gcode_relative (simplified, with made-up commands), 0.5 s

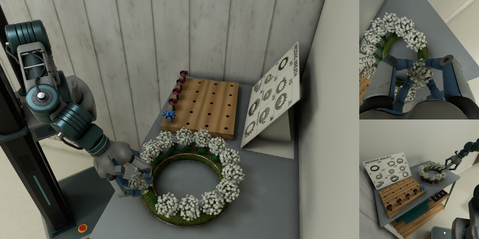R 133 -609 132, 43 -26 -87, -65 58 -49, 44, tips 0 -30 156, 32 0 157, 0 34 157, -31 0 157. Base. Camera -19 -1117 796, 38 66 -65, 86 -51 -2

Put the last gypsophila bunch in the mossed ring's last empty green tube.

G91 G1 X10.6 Y-13.9 Z-16.8 A0.4 B0.8 C-0.3 S29.9
M100 (middle) 0.0 0.0 -1.0
